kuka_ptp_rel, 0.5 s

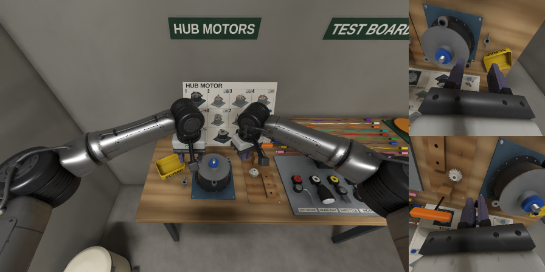R joints 89 28 -90 81 -91 90 -153, 605 -143 137, 0 0 -100, -43 90 0, 9. L joints 90 19 -85 85 89 -95 65, 566 44 176, 0 0 -100, 1 100 0, 48. Torso joints 321. Base. Head 0 46. Camera 241 0 612, 70 0 -72, 0 -100 0

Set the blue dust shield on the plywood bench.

R: PTP_REL {A1 -4.83, A2 10.37, A3 -1.45, A4 4.96, A5 -3.41, A6 -4.91, A7 14.04}
R: GRIP(0.0)
L: PTP_REL {A1 -1.82, A2 -11.07, A3 -1.97, A4 -11.71, A5 -2.14, A6 2.83, A7 -0.70}
